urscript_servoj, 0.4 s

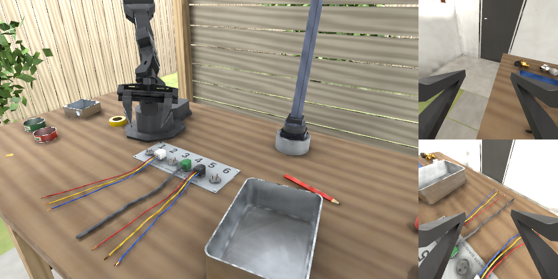R joints 42 -37 156 107 -11 71, 309 -299 1003, 75 41 -52, 54 -83 12, 66. L joints -91 -33 161 79 77 57, 253 610 1021, 96 8 -29, 9 -99 4, 66. Camera 793 104 1273, -80 -39 -46, -43 90 -1
servoj([0.7275, -0.6479, 2.7192, 1.8707, -0.1971, 1.2394]) # right
rq_move(0) # right
servoj([-1.5869, -0.5737, 2.8027, 1.3778, 1.3448, 0.9891]) # left
rq_move(0) # left

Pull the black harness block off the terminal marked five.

servoj([1.0425, -0.4926, 2.5918, 2.0822, -0.5906, 1.4125]) # right
rq_move(85) # right
